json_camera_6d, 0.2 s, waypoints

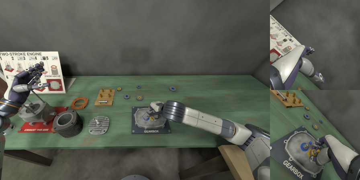R 109 151 580, 0 71 70, -22 -69 70, 26, tips 15 25 124, 23 66 125, 6 67 125, -10 43 56, -22 41 51. L -403 -64 429, 78 -51 36, 62 73 -30, 96, tips 15 12 123, 21 -106 124, 4 -106 125, -13 -107 122, -28 -104 102. Base. Camera 554, 0 -71 -70
{"right": {"position": [0.109, 0.151, 0.580], "rotation": [-0.977, 0.149, -0.155, -0.215, -0.685, 0.696], "gripper": 0.026, "thumb": [0.015, 0.025, 0.124], "index": [0.023, 0.066, 0.125], "middle": [0.006, 0.067, 0.125], "ring": [-0.010, 0.043, 0.056], "little": [-0.022, 0.041, 0.051]}, "left": {"position": [-0.403, -0.064, 0.429], "rotation": [0.109, -0.459, -0.882, 0.618, 0.726, -0.301], "gripper": 0.096, "thumb": [0.015, 0.012, 0.123], "index": [0.021, -0.106, 0.124], "middle": [0.004, -0.106, 0.125], "ring": [-0.013, -0.107, 0.122], "little": [-0.028, -0.104, 0.102]}, "base": [0.000, 0.000, 0.000]}

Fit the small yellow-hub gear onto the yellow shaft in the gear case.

{"right": {"position": [0.109, 0.151, 0.580], "rotation": [-0.977, 0.149, -0.156, -0.215, -0.685, 0.696], "gripper": 0.032, "thumb": [0.015, 0.021, 0.124], "index": [0.023, 0.070, 0.125], "middle": [0.006, 0.071, 0.125], "ring": [-0.011, 0.043, 0.056], "little": [-0.022, 0.041, 0.051]}, "left": {"position": [-0.403, -0.064, 0.429], "rotation": [0.109, -0.459, -0.882, 0.618, 0.726, -0.301], "gripper": 0.096, "thumb": [0.015, 0.012, 0.123], "index": [0.021, -0.106, 0.124], "middle": [0.004, -0.106, 0.125], "ring": [-0.013, -0.107, 0.122], "little": [-0.028, -0.104, 0.102]}, "base": [0.000, 0.000, 0.000]}
